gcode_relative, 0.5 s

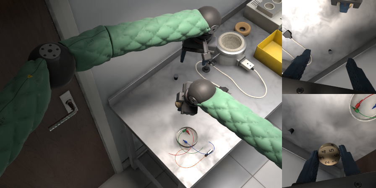R 765 -236 157, 33 27 -91, -94 5 -33, 39. L 885 -272 270, 2 12 -99, 5 99 12, 70. Camera 158 -187 1190, 52 9 -85, 8 -100 -6

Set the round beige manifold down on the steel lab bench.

T1 G91 G1 X27.3 Y84.4 Z-20.1 A-2.1 B18.3 C-50.0 S29.2
T2 G91 G1 X0.0 Y0.1 Z0.0
